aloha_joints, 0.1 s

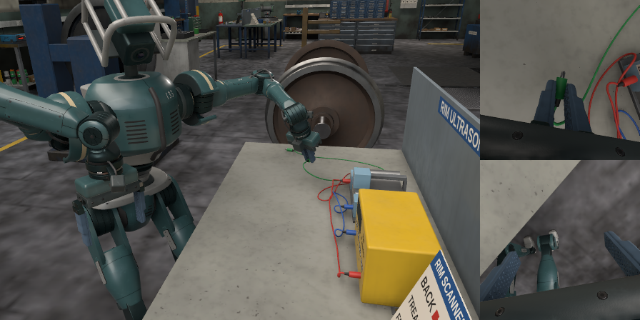R joints -29 129 31 117 -62 72 -137, 388 -284 203, 0 0 -100, 0 -100 0, 110. L joints 78 94 -89 124 -119 96 -59, 311 506 99, -2 47 -88, 100 2 -1, 12. Torso joints 355. Base. Camera 1073 -591 633, -66 65 -38, 71 71 -2
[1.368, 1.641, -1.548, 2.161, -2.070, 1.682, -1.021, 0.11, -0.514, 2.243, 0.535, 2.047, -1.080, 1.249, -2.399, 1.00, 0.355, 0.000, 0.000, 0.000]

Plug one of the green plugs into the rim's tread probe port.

[1.363, 1.608, -1.533, 2.176, -2.099, 1.649, -1.126, 0.00, -0.514, 2.243, 0.535, 2.047, -1.080, 1.249, -2.399, 1.00, 0.355, 0.000, 0.000, 0.000]
